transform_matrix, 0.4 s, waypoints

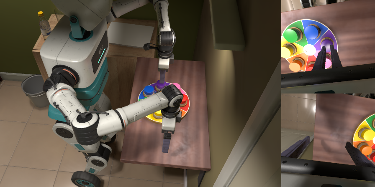R 495 -255 115, -1 0 -100, -11 99 0, 128. L 421 82 83, 0 0 -100, -12 99 0, 16. Base. Camera 527 -854 1094, -14 62 -77, 97 22 0
right matrix: -0.994 -0.113 -0.008 0.495 -0.113 0.994 -0.001 -0.255 0.008 0.000 -1.000 0.115; gripper: 0.128
left matrix: -0.993 -0.119 -0.004 0.421 -0.119 0.993 0.002 0.082 0.003 0.003 -1.000 0.083; gripper: 0.016
base: 0.000 0.000 0.000

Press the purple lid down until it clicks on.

right matrix: -0.993 -0.114 -0.006 0.494 -0.114 0.994 -0.002 -0.254 0.007 -0.002 -1.000 0.117
left matrix: -0.993 -0.120 -0.002 0.426 -0.120 0.993 0.002 0.148 0.001 0.002 -1.000 0.106; gripper: 0.056
